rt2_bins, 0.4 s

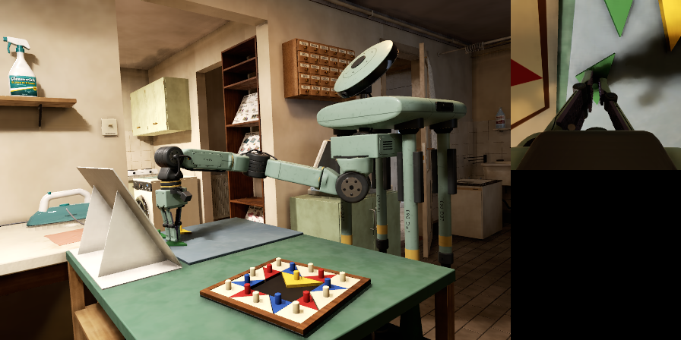R 796 -243 36, 0 0 -100, -97 -26 0, 9. Base. Camera 1194 773 294, -58 -81 -6, -81 58 -5

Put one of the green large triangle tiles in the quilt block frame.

0 128 130 146 128 128 131 255 128 128 128
